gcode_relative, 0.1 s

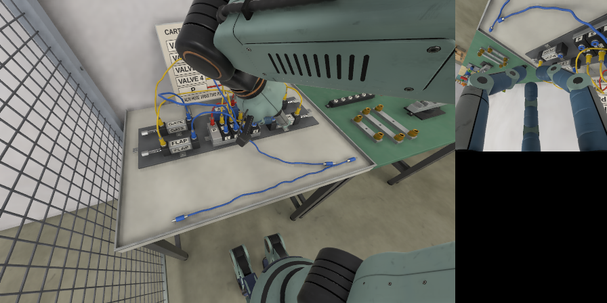R 315 -12 283, 18 -59 -79, 96 27 2, 15, tips 0 -15 147, 14 8 147, -13 7 147. Base. Head -17 53. Camera 52 188 553, 58 -18 -80, -29 -96 0

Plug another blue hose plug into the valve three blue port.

G91 G1 X-2.1 Y-26.0 Z-8.9 A-1.1 B5.1 C2.4 S14.5
